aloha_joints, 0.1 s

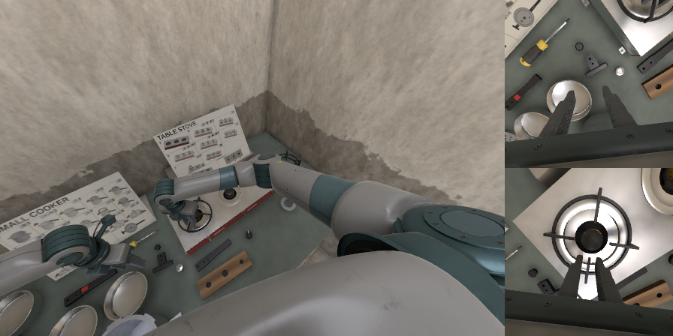R joints 55 -1 -88 84 55 -89 112, 482 135 120, 0 -1 -100, -46 -89 1, 25. L joints 55 68 -90 135 57 -77 56, 365 329 187, 0 0 -100, -26 -97 0, 53. Torso joints 934. Base. Camera 126 -23 853, 58 -22 -78, -35 -94 0
[0.966, 1.185, -1.574, 2.349, 0.999, -1.340, 0.970, 0.42, 0.964, -0.019, -1.540, 1.469, 0.959, -1.553, 1.959, 0.19, 0.934, 0.000, 0.000, 0.000]

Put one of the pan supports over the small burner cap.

[0.966, 1.185, -1.574, 2.350, 0.999, -1.340, 0.970, 0.42, 0.968, -0.019, -1.537, 1.474, 0.962, -1.558, 1.962, 0.19, 0.934, 0.000, 0.000, 0.000]
